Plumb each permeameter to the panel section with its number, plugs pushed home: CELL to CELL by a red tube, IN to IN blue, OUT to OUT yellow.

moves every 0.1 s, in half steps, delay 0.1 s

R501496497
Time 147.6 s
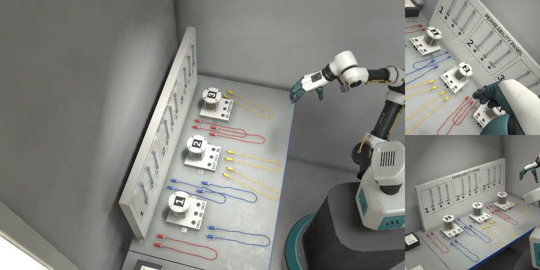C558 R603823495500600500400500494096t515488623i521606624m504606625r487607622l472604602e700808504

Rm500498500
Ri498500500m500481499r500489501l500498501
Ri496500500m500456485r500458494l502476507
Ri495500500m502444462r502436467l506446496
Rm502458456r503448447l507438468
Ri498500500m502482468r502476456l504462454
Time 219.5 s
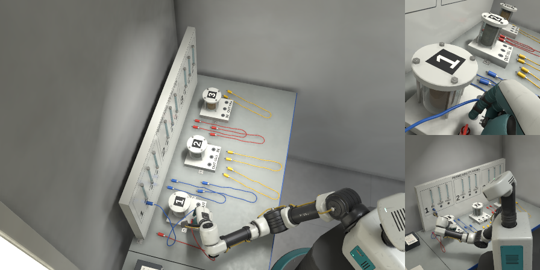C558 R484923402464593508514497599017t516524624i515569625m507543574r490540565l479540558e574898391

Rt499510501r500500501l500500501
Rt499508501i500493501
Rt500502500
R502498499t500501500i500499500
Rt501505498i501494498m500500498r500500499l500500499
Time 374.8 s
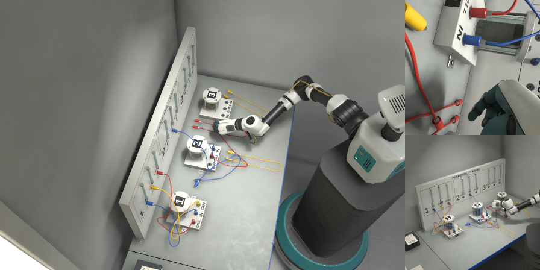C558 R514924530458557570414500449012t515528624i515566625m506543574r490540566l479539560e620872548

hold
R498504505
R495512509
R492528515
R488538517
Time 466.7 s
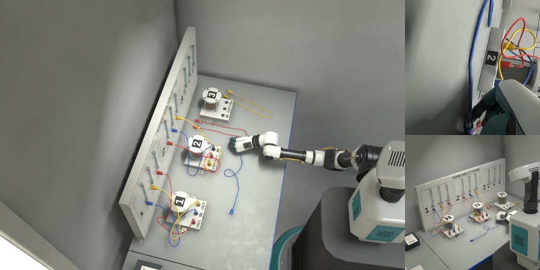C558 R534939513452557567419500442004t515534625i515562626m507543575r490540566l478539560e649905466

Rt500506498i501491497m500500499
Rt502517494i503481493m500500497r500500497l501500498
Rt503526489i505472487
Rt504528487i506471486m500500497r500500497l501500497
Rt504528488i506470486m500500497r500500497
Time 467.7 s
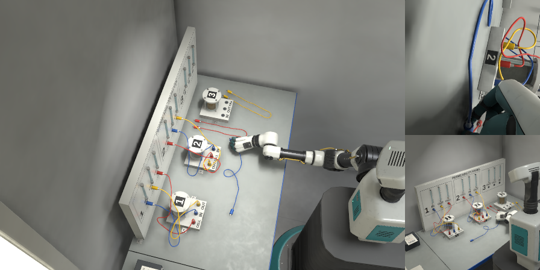C558 R534939513453557567418500443000t515536624i516559626m507544568r490540560l479540554e649905466

hold
R502498499m500500497l500501498
R502490499
R504478498m500501498r499501499l500501498
R504456500498502501500t503525490i505473488
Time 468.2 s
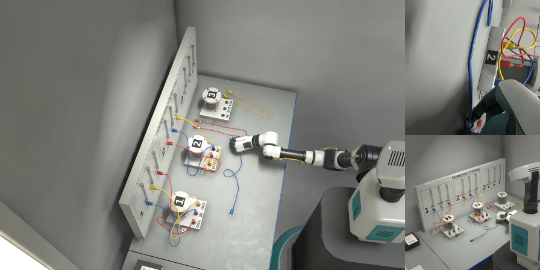C558 R534938513453558567418500443000t515536624i516560626m507544564r490541557l478541552e649905466

R508438503492508502500t502516494i503481493m500501498l500501499
R513426509483516502500t502513496i503485495r500502499
R518422518472524502500
R520422524464532504500
R518426529459538507500m500500501
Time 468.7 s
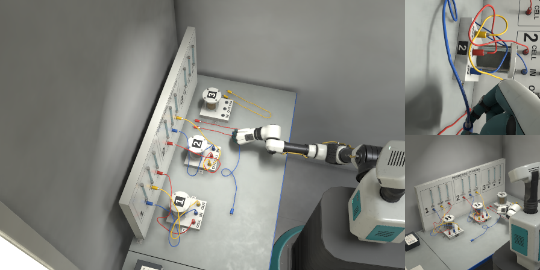C558 R537924515460566564412492453002t515535625i517560626m507545562r490543556l478542551e652901473

R515430531457542507500
R511434532455544508500
R508438531454544511500
R506446535455546513500
R501454535456546515500
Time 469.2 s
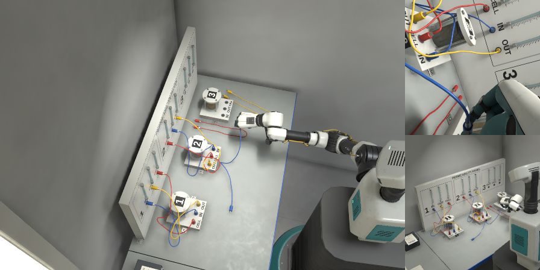C558 R540910523474584548404475492002t515535625i517560626m507545563r490543556l478542551e652893484

R498462537458548514500
R493468537459548515500
R490474538459548515500
R486484540459546517500
R484490541460548519500
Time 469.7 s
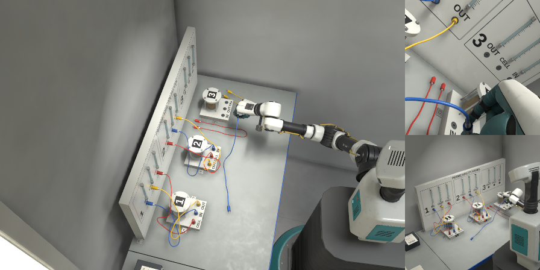C558 R539903531477594525413469539002t515535625i517560626m507545563r490543556l478542551e646888488

R480498541461548521500
R477504540463548520500
R473512542463548520500
R472518543464550522500t503516495i501484494
R467526542465550524500t503519493i502481492
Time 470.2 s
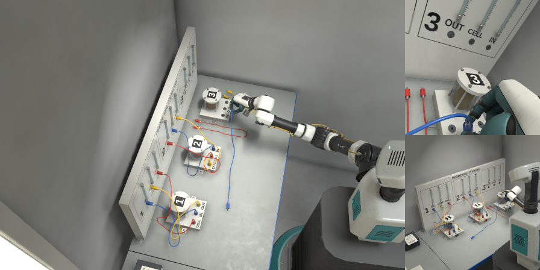C558 R533905541467594505441476577002t515535625i517560626m507545563r490543556l478542551e635887485

R465532543467550523500t504522492i503478491
R464540541470546521500t504524490i505476490
R466546536476540518500t504527489i505474489
R476552525483528515500t504530487i505472487
R486552513491516509500t504529487i506471487
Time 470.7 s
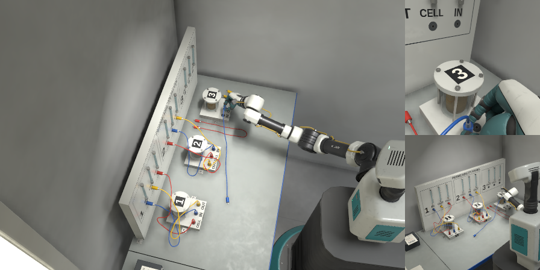C558 R524915551452587496477492597001t515536625i516559626m507545563r490543556l478542551e619883480

R497544504497508504500
R501530497t503522492i503478491
R503512496t502514495i502486495m500500499
hold
hold
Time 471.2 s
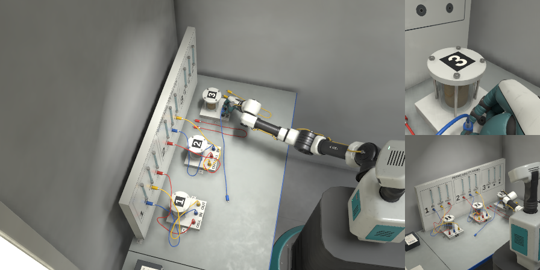C558 R522923552449586496483494598002t515535625i515559626m507545562r490543556l478542551e614882477

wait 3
R502494499
hold
R504492498
hold
hold
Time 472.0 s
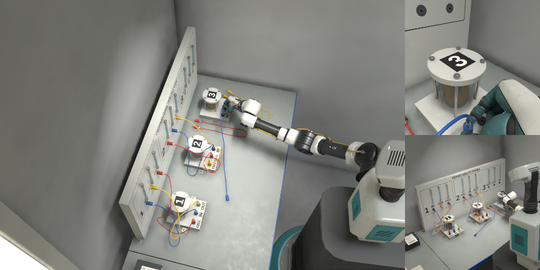C558 R522923552449586496483494598002t515535625i516559626m507545562r490543556l478542551e614882477

hold
R504502498496500511500
R504508498495500518500t502516495i503484495m500500501
R505510497494500516500
R504506498
R501502497
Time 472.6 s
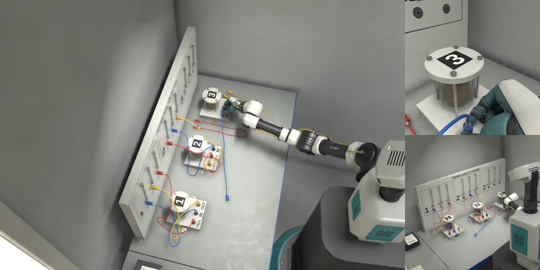C558 R522925552443582494483495598002t515535625i516559626m507545563r490543556l478542551e616883478

R501504497
hold
R503498496
R503498496
R503500496
